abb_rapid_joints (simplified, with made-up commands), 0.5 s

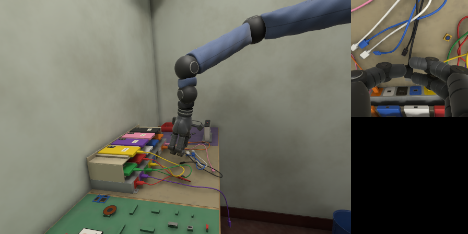R joints 91 25 -113 93 -67 -13 65, 839 -117 874, 21 -7 -98, -4 100 -8, 6, tips 0 -17 159, 15 8 161, -15 14 161. Torso joints 788. Base. Camera 495 499 1200, 49 -84 -23, -87 -49 -5
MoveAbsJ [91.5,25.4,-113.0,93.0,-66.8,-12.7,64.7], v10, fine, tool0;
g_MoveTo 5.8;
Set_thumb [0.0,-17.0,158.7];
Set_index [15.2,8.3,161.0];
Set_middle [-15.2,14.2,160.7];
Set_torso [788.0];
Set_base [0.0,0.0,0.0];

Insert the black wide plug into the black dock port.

MoveAbsJ [97.8,33.6,-112.1,109.3,-64.9,-23.6,70.6], v300, fine, tool0;
g_MoveTo 0.0;
Set_thumb [0.0,-10.2,155.3];
Set_index [15.2,2.2,156.9];
Set_middle [-15.2,8.1,157.5];
Set_torso [789.5];
